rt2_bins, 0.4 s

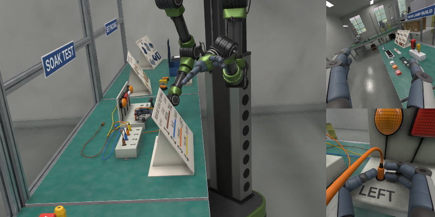R 359 -274 859, 80 -57 -18, -55 -82 13, 13, tips 0 -15 128, 12 15 130, -12 15 130. L 571 464 1253, 81 58 -7, 50 -75 -43, 126, tips 0 75 145, 12 -74 147, -12 -74 147. Base. Camera 1474 1314 1556, -61 -73 -32, -75 66 -9

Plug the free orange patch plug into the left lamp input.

0 128 128 128 128 128 128 207 128 128 127 128 128 128 128 127 128 128 128 128 128 128 128 0 128 128 128 128 128 128 128 128 128 128 128 128
